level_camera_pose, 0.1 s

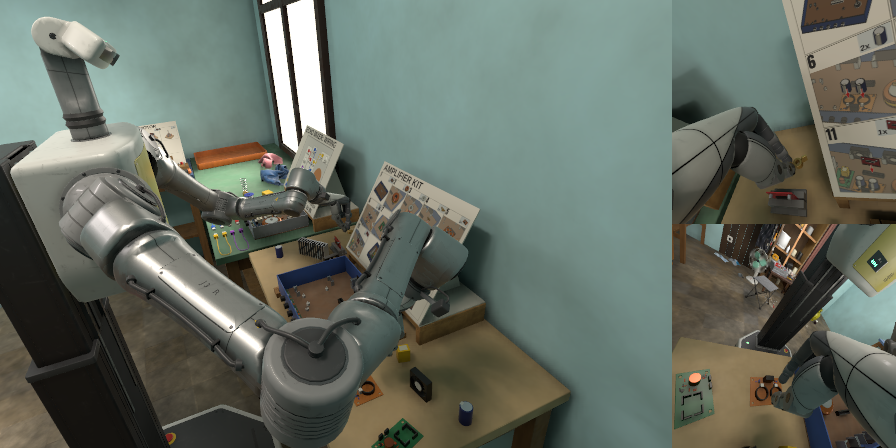R 38 560 567, 0 100 1, -99 0 13, 6, tips 16 34 135, 17 66 135, 7 47 80, -11 43 71. L -15 580 1149, 19 98 -6, -68 9 -73, 0, tips 17 -42 134, 18 -55 135, 7 -48 68, -11 -46 61. Base. Camera 684, -4 44 90, 100 8 0
R509640392500600501401500513006t500500500i500500500m500500500r500500500 L496645537519598494432509427000t500500500i500500500m500500500r500500500 B500500500

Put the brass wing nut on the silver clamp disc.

R509640392500600500401500513007t499500499i499500500r500500501 L484645531518598492426508433000t502480492i504520491m500499499r500499500
